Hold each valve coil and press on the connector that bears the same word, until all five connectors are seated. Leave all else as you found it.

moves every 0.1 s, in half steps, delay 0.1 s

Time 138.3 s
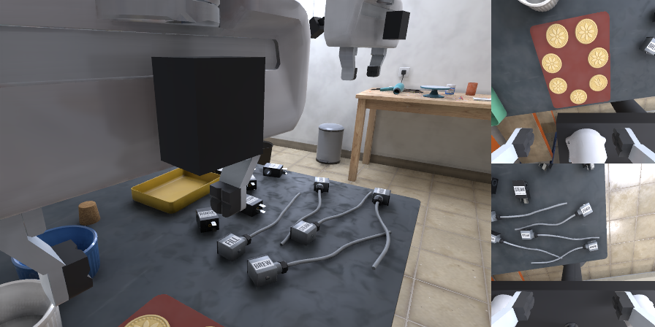C520 R544510374500600500567500574080e658420369 L488523280500600500567500574080e579420224

hold
L501502507500506500500
L502504517501518501462
L503510533503532503500
R500500500500500500460 L504514548506546503500
R497506497501500501460 L506518560506558503500
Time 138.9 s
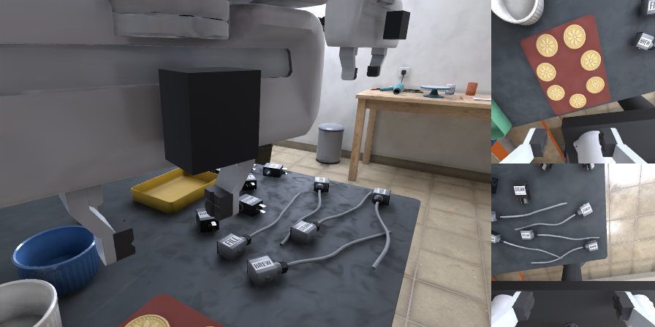C520 R544510373500600500567500574080e658420368 L488525287499600502583500556042e574419225

R493514490503500503460 L507518564506562503500
R489522480504500504500 L509518565507562502500
R487530477505500506475 L506518565507562502500
R483538472507500507500 L507518564508562500500
R479542468508500509500 L507518567508562500500
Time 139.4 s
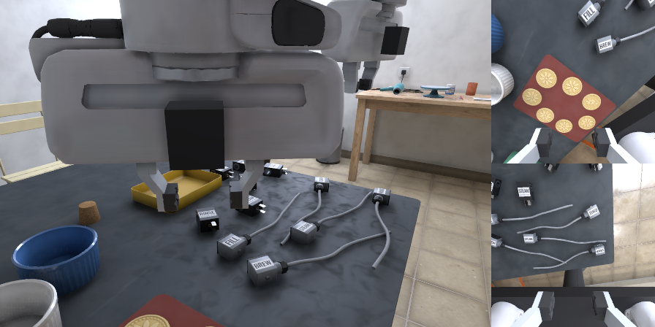C520 R542515369496600504567500574038e656421368 L490530303500600508600500504042e564417229

R476548462510498510500 L507518564507562499500
R476550459508498512500 L509518565509562498500
R476552459508500512500 L509518565507562496500
R475550461511500512500 L509520565507562496500
R475550458511498512500 L507518564507562496500
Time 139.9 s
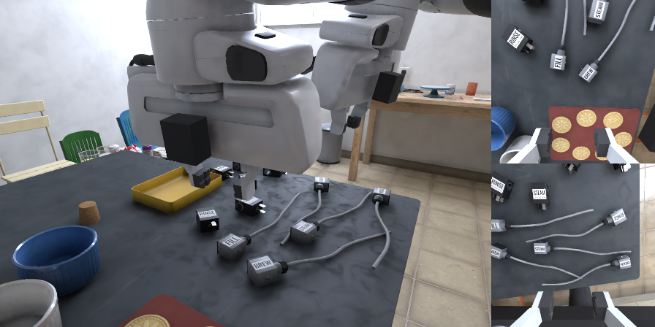C520 R534530357486598513567500574038e645426366 L493536324509599512579500439042e551418244

R475552458511498512500 L507518564506562495500
R476552462511500512500 L510518564505562493500
R476548462508500512500 L509518563505562493500
R479540465507498510500 L506518563505562493500
R481536471507498510500 L507518564503562494500
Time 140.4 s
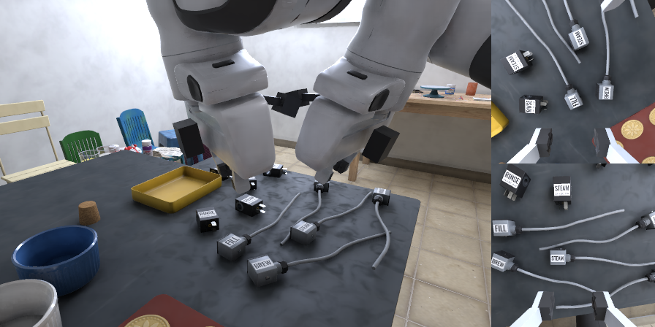C520 R528543347477595521567500575038e636431362 L495540340520598507535500406042e545422257

R485528478507500507500 L509518563502562493500
R489522483504500504500 L509516563502562493500
R493512490 L506518563500560494500
R497506497501500501500 L506518563499560493500
L508518561499560493500
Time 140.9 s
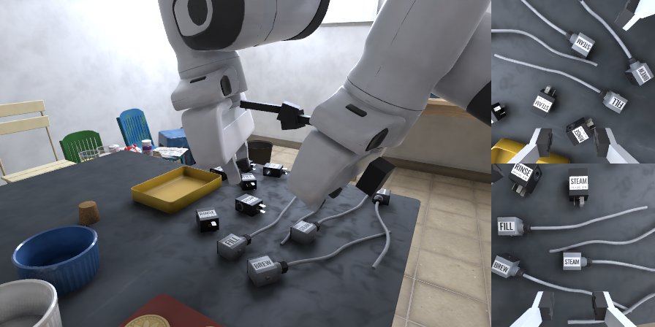C520 R525549342472593525567500575038e630436358 L497546359527596490468500405042e535434276

R500500500 L506518557499556496500
L507514546499544496500
L503510530497530497500
L498504515499516499500
L501502507
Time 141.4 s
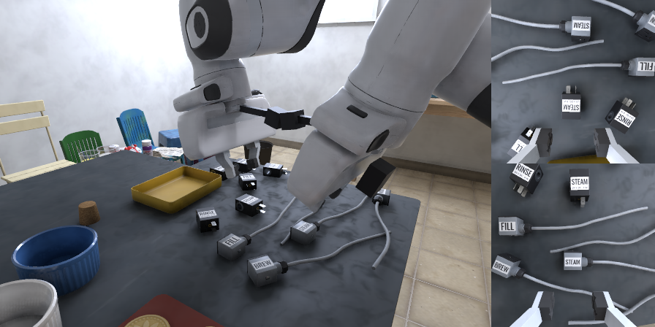C520 R525549342472593525566500575038e630436358 L498549370525594479435500424042e532443285

hold
hold
R500514500 L500512500
R500528500 L500526500
R500542500 L499542499
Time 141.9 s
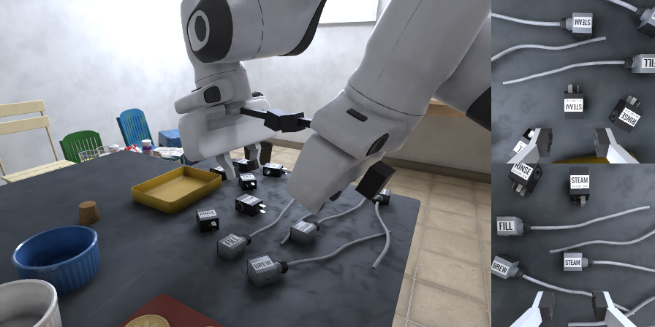C520 R525551342472593525566500575038e630436358 L498551370525595479435500424042e531444286

R500546500 L499548499500498500500
R499548499 L500548500
R499542501500502500500 L500544500
R497534503 L500532500
R496524504 L500524500
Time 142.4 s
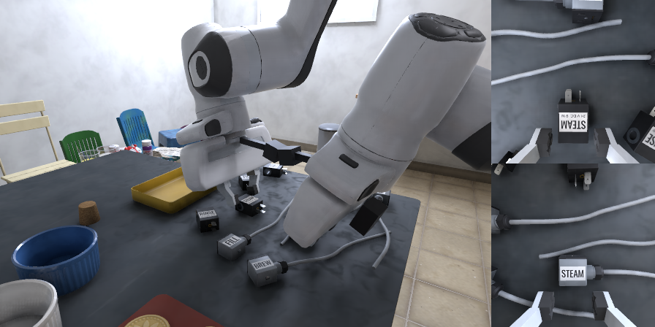C520 R525563342473593525567500574038e624442356 L498563370525594478435500424042e529449290

R494514505 L500514500
R494506505 L501508499
hold
hold
R500500500500500500478 L500500500501500501477
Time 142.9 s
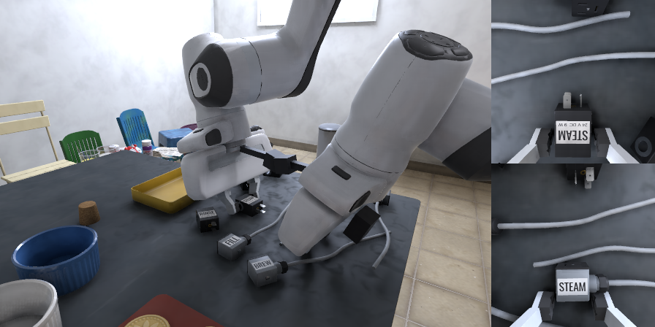C520 R524566344473593525567500574038e622445356 L498566370525594479435500424042e528451291

hold
hold
hold
hold
hold
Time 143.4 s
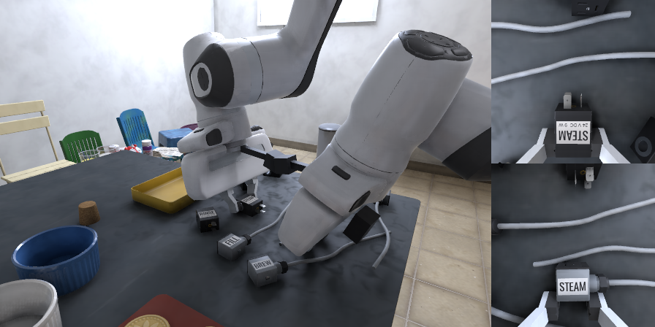C520 R524566344473593525567500574027e622445356 L498566370524595479435500424030e528450291

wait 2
R499490499 L500490500
R499480496 L500478500
R493462490 L501462499
R489452485 L504454499499502499500
R488440487 L507446496
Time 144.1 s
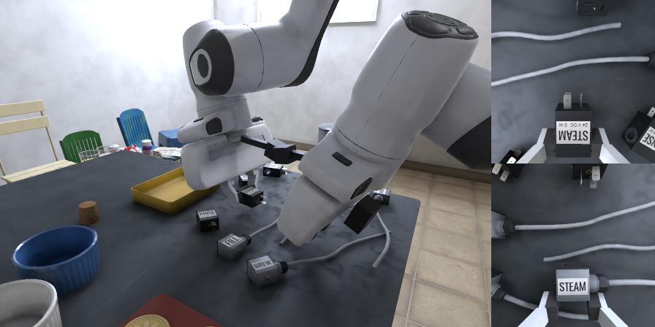C520 R523560342473593525567500574027e623443356 L498560370524595479435500424030e529448289

R490440493 L512446495500502500500e519472482
R491442508 L517448489500504500500e522468480
R492450524 L522452488e521470478
R497468544 L520464484
R504482554 L520474484499502499500
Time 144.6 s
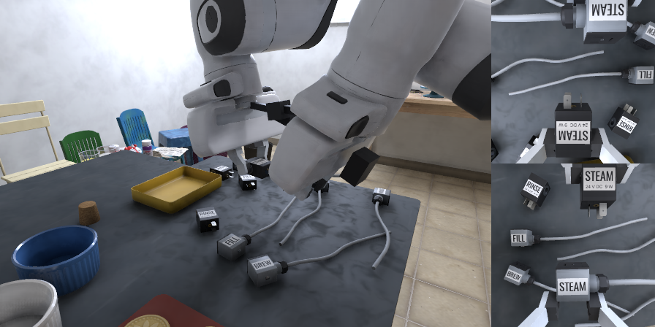C520 R520544346473593525567500574027e630436359 L503545367524595479434500425030e535438282

R501494543 L516488488
R495498515 L507496493500500500500
L502500496
R500500500501500501500
hold
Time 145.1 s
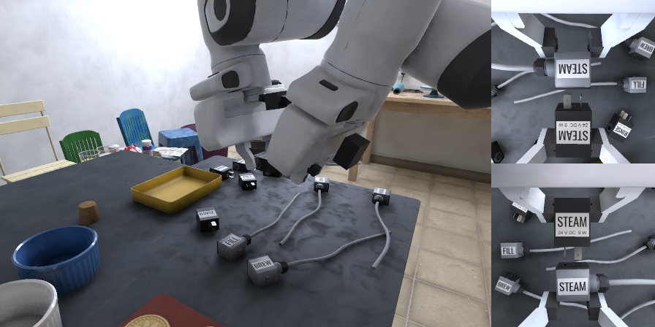C520 R520543351473593525567500574027e631435361 L505544365524595478433500426030e536436280

L500500500
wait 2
R499500501
L501500499
R496500501 L503500497
R496500501
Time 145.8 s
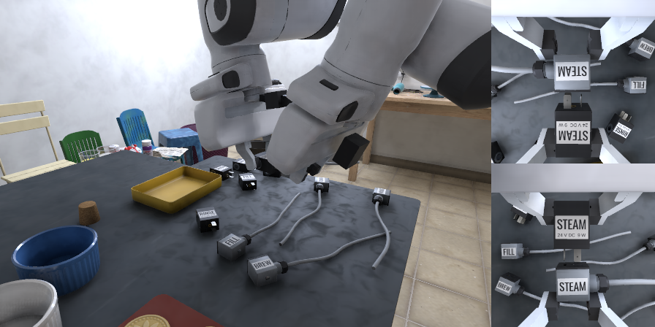C520 R520543352472593525567500574027e631435361 L505544364524595478433500426030e536436280

R497500503 L503498497
R496500504 L504500496
R496500504 L506500497
R494500505 L507500496
hold
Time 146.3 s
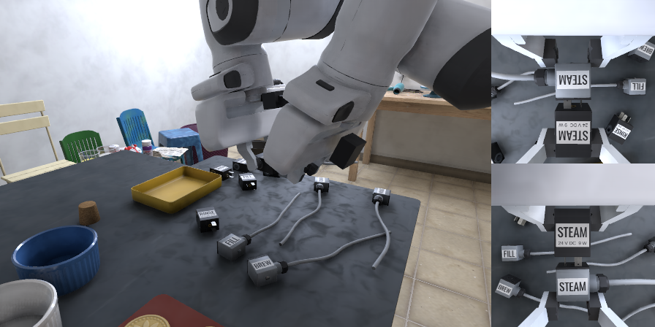C520 R519543352472593525567500574027e630436361 L506544364524595479433500426030e537436279

hold
hold
R494500508 L510500496
R493500510 L512500495497500497500
R491500511501500501500 L513502493
R488502514503500503500 L516502491496500496500
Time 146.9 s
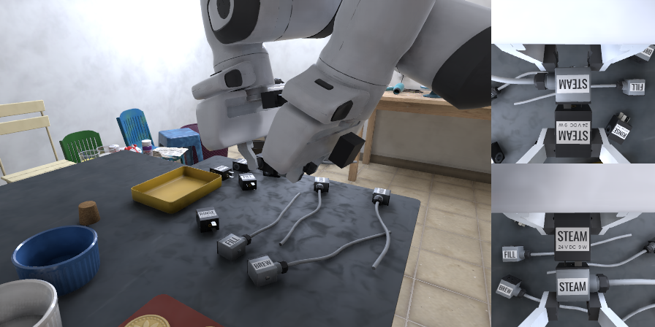C520 R519543352472593526567500574027e630436361 L506543363524595479433500426030e537435279

R488502514 L517502489495500494500
R487500518501500504500 L519502491
R488500519501500504500 L520504492495502494500
R489500518503500503500 L520504492
R488500517504500504500 L519506491495500494500
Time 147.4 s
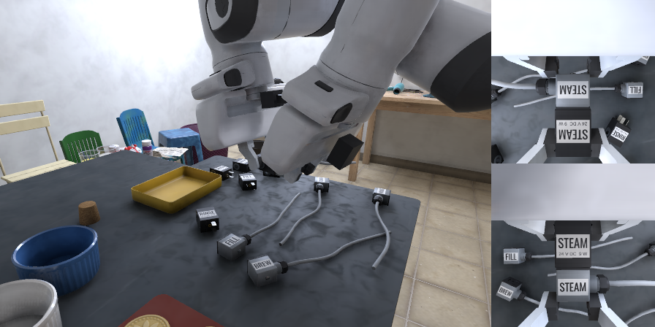C520 R518543352471592526567500574027e630436361 L506543363525594477433500426030e537435279

L517506492
R492498512 L513506496
R497498508 L510506499
R501498504500500500500 L506506500499502499500
R503496500 L503504503500502500500
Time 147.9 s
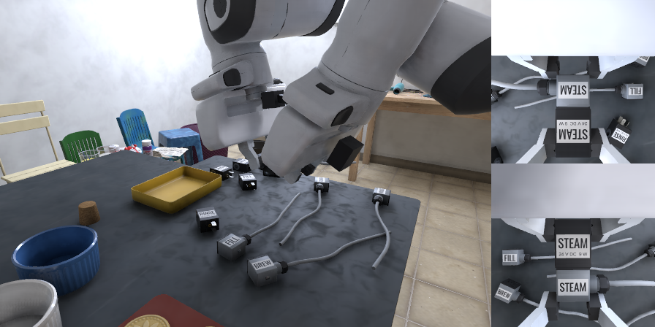C520 R518544353470591528567500574027e630436360 L507543363527593476433500425030e536436280

R503496497500500500500 L497504503501500501500
L496504504
hold
hold
R503494492
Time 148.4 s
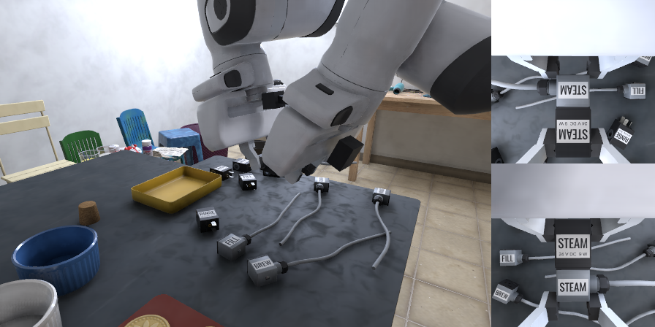C520 R518544353470591528567500574027e630436361 L507543364527593476433500426030e536437280

L496502501
hold
R500494494 L497502500
R499496496500500500511 L499502499
R500496497
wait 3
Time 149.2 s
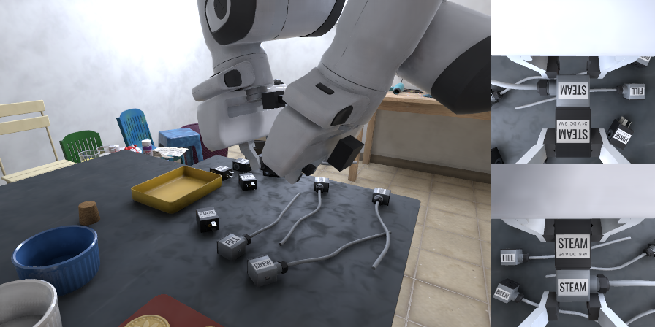C520 R518544353470591527567500574037e630436361 L507543363527593476433500426030e536436280

hold
R503500500499500499500
R510498496497500497500 L497500503
R520494495495498494500 L491500508
R530490503490488490500 L478500515500492500500
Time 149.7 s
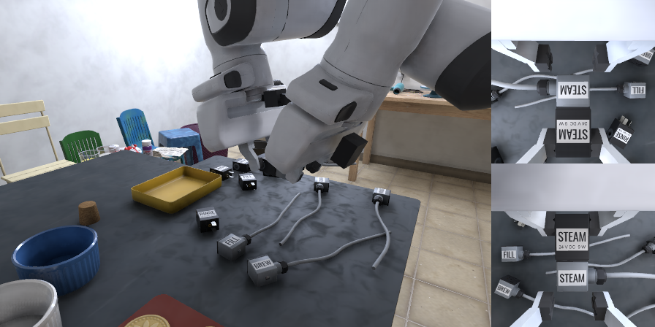C520 R520543352472592526567500574038e631435361 L506544364526594476433500426030e536436280

R533490521486476485500 L465500521501484501500
R525494551487462480500e515488554 L455504525501474501500
R513500576487448477504e506498574 L451508526501468501500
R508502591488440475500e500506574 L460524521501472499500
R506502589491438478500 L474540513501482499500
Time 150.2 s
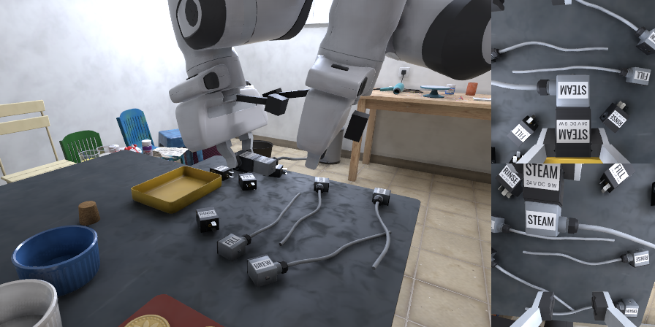C520 R526541367485599506530499595038e635432376 L495546370530594484453500412030e530443285

R500502585495438483500 L487554507501492501500
R495506583499438490500 L496560504
R489508576499438499500 L500560500
R484508572498438504500 L501556499500500500500
R479510563495438510500 L500542500
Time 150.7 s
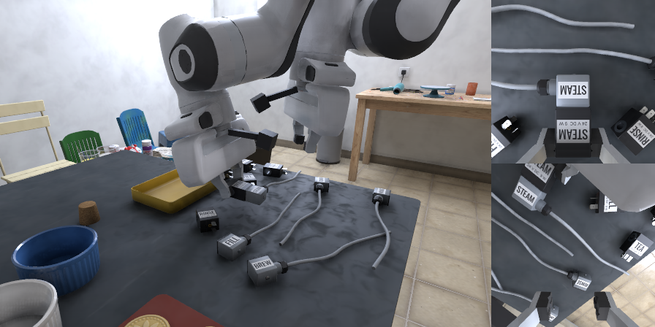C520 R525543387491600497475500597042e634435387 L493560371530594485456500410030e527449289

R474510557492436515500 L500526500500500500510
R472512556489438518500 L500510500501500501507
R471512554488440517500
R471512551485440514500 L501504499500500500500
R476510547485444511500
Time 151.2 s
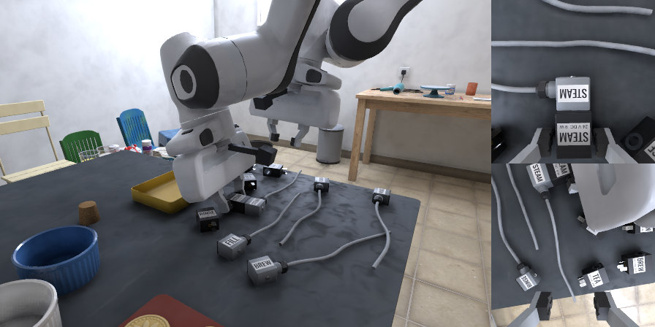C520 R517546403484597481423500564042e632444403 L493566371530594485456500410037e526452290

R483508538490460507500
R488504522493476504500
R494502508497488503500
hold
hold
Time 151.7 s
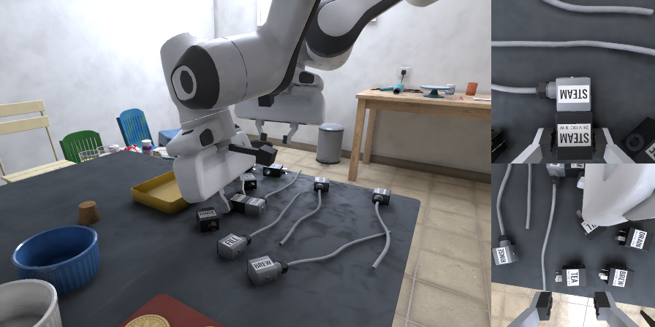C520 R514547410487594470408500538042e630455413 L493566371530594485456500410037e526452290

R500500500
R500500500 L500498500
R494500497500496500500 L500488500
R490502493500490500500 L500476500500498500500
R490502490500488500500 L500458494501486504500
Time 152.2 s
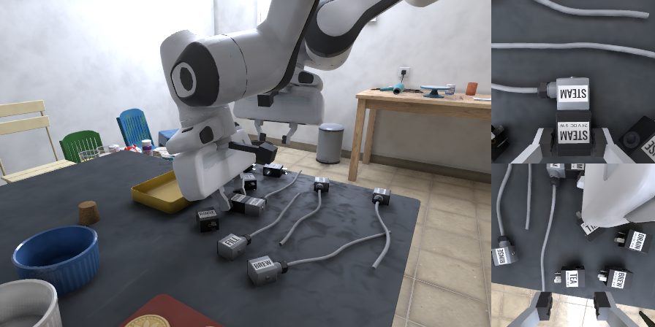C520 R513547409488594469406500535042e629456413 L493563371530594485456500410037e526450290

R488500490500484500500 L502444487502474509500e528452471
R484500485501480499500 L502442482504460513500e537444463
R479504484501476499500 L504452477504448516500
R477504481500474500500 L503468470501440516500
R477504481501472501500 L505482473501438516500
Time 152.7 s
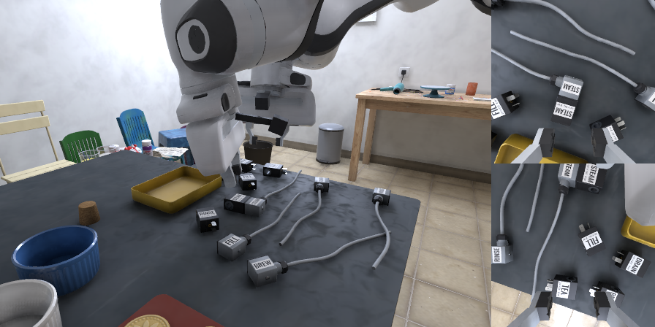C520 R508548405495595468401500515042e624462411 L494549366522598499498500400037e535436280

R475504479503472500500 L504496472498438515500
R474502478501472499500 L504498469497438514500
R477504481500474500500 L504500469495438513500
R479504484501476501500 L504502469495440510500
R482502487503478500500 L505500470495440507500
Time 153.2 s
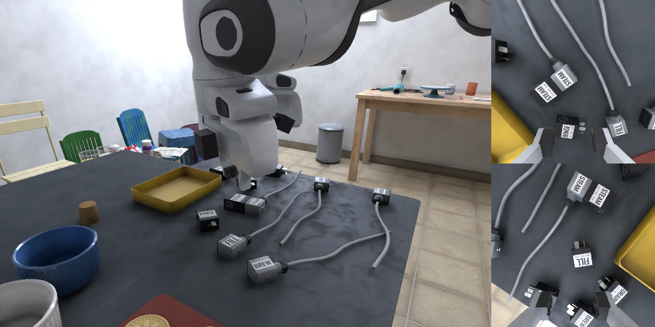C520 R501549400503595469401500488042e616471407 L495549357508600506557500418037e542430273

R485502487501482499500 L505500470496438504500
R489502491500488500500 L505500470497438500500
R492502494501492501500 L505500470501440499500
L504500472506438497500
L507500472510438496500
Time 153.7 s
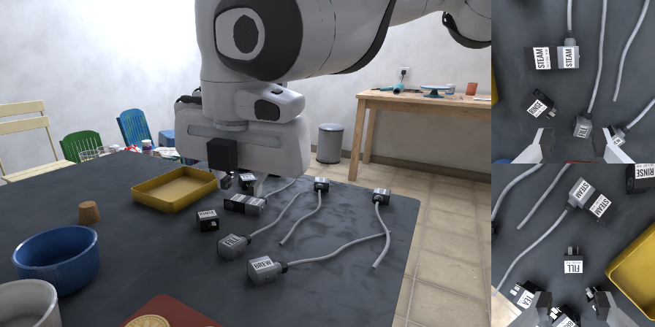C520 R499549397507595470403500477042e612475403 L496549349503599510594500467037e546426268

R499500501500500500500 L505502470511440498500
L503500470514438498500
L504500472517438501500
L504500472517440503500
L504500472515440505500
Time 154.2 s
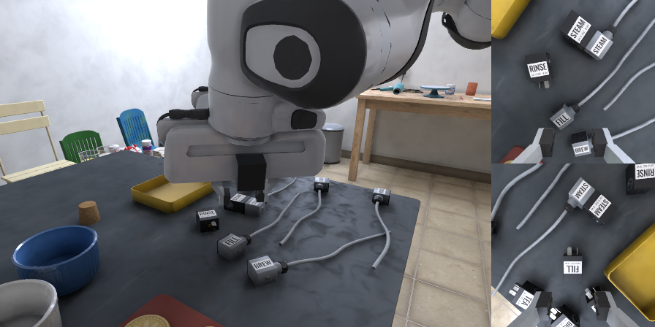C520 R498549397507595470403500477042e612475403 L498549342495597523598500522037e548423263

R500500500 L503502470513440505500
L502502476510450505500e518498499
L502502482507462505500
L502500485505468506500
L502500485503472506500
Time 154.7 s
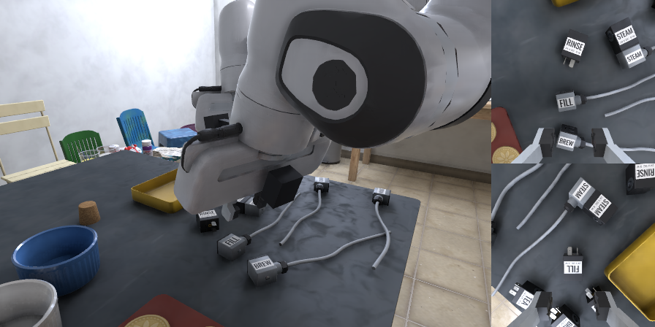C520 R498549397507595470403500477042e612475403 L498549335478594526576499565037e552422261

L502500490501476504500
L500500494503486503500
hold
hold
hold
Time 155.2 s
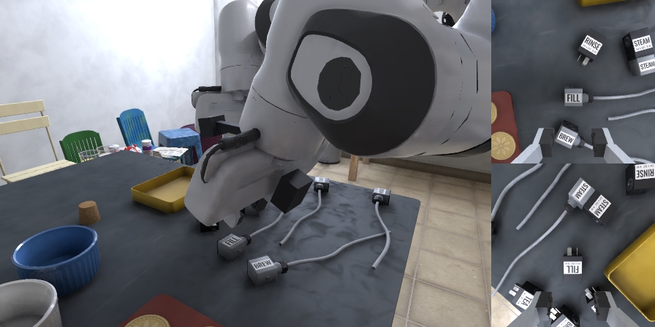C520 R498549397507595470403500477042e612475403 L498549333471593525565500576037e558422263

R500512500 L500512500
R500528500 L500526500
R500544500 L500538500500498500500
R500546500 L500544500
R500546500 L500544500
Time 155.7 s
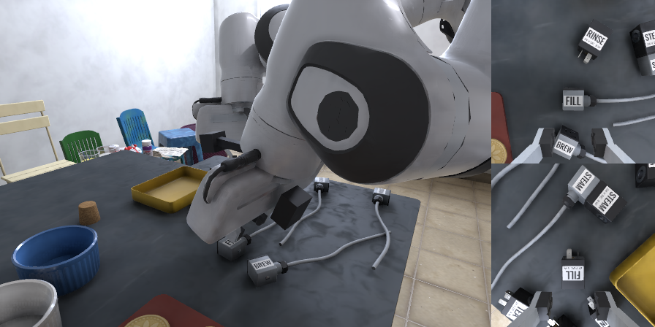C520 R499556397507595470403500477042e612478403 L499555333471593524565500576037e556425268

R500544500 L499540501
R500534500 L497532503
R501524501 L496524504
R501514501 L494514505
R500506500 L496506504
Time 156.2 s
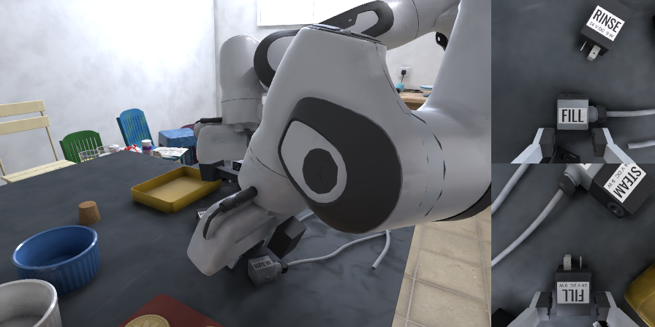C520 R499565397507595470403500477042e610483403 L498565334471593524565500576037e551430277

L497502503
hold
L500500500
R500502500500500500477 L500500500500500500479
L500500500
hold
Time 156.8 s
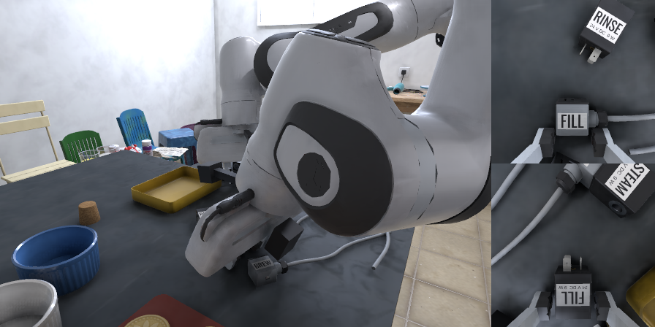C520 R498566397507595470403500477042e610483403 L497565334471593524565500576037e550431278

hold
hold
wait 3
R500492500 L500488500
R501484501 L500476500
R504476504500502500500 L500460500
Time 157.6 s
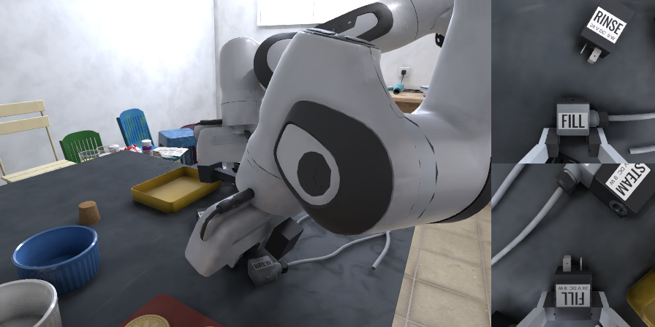C520 R499566397507595470403500477030e610483403 L497564334471593524565500576027e550431277

R504472510500506500500 L500450500
R491464519500510500500 L498440504
R478460529500512500500 L495442515500502500500
R469462537499516499500 L482450557500508500500
R469460545500522500500 L471460601499518501500
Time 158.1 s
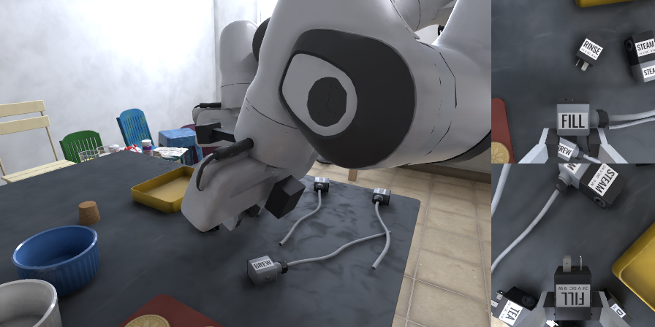C520 R497557401505595470401500484030e611481403 L497550335472593525566499576027e556424265

R484462547500524500500 L479474610500528503500
R503464544500524500500 L498482598504538502500
R514468539501524501500 L509490590507546502500
R524476532500522500500 L514496585507550502500
R533482524499518501500 L521496579507552502500
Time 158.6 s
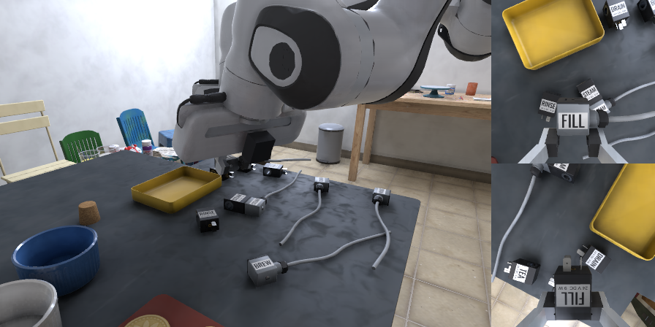C520 R494547413498595470400500507030e612480404 L493544362479592533585500552027e549428272

R535486517499516501500e541450536 L526498572506552500500
R539492507500512500500 L530500565506552500500
R540496499499506499500 L532500561506550500500
R537498484499504499500 L532498555507546499500
R533500477 L532498549506540497500
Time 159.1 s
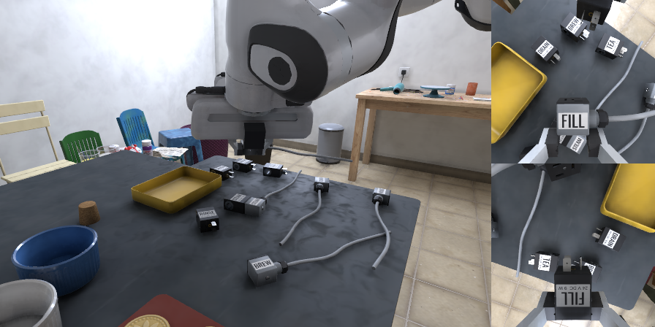C520 R504544417494595470402500520030e622466413 L501543382497590543600501504027e539433277

R529500476 L528500536504530499500
R523498478 L522500523503520500500
R516500482 L514500509501510499500
R509498486 L510500502
R505498493
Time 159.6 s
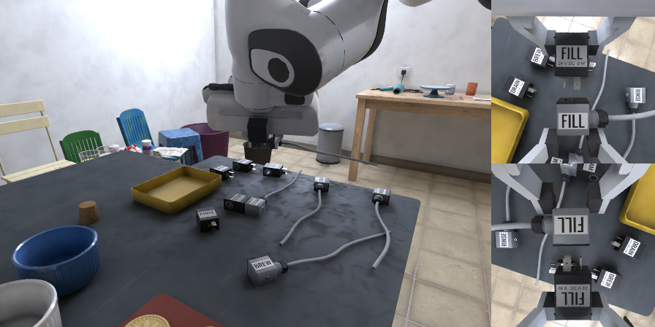C520 R512544411494595470402500521030e628457413 L508543391510589544598500479027e534436279

hold
R500500500
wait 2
L501500501
R500500497
L501500504
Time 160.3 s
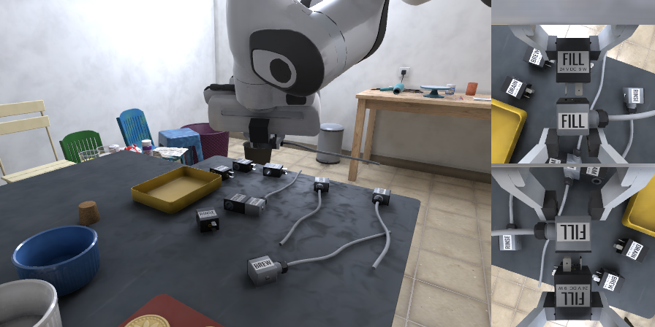C520 R512544410494595470402500521030e628457413 L508543391510589545598500479027e534436279

R499500496
R499500496 L501500504
R499500493 L501498504
R499500493 L501498507
R499500490 L501498507
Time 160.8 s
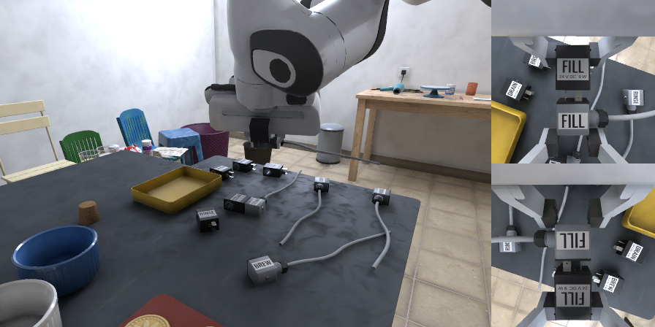C520 R512544409494595470402500521030e628457413 L508543392510589544598500479027e534437280

hold
L503498506
hold
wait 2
R498500489 L501500507
R496500484497498500500 L502500509503500500500
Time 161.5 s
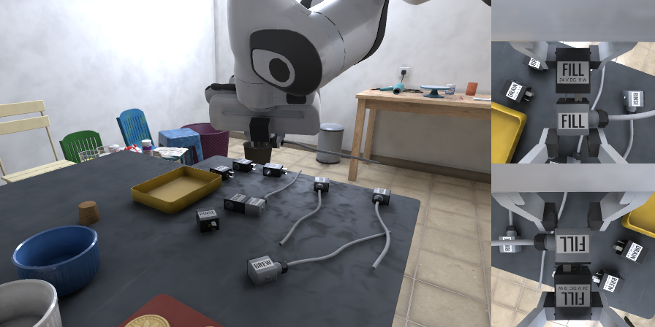C520 R512544409494595470402500522030e628457413 L508543392510589544598500479027e534437280

R496500481496498501500 L504500510
R497500479 L505498514503500500500
R497498476496498501500 L505498517504500499500
R495498472493498501500 L506498516506500500500
R495500472493498501490 L506496516506500500500
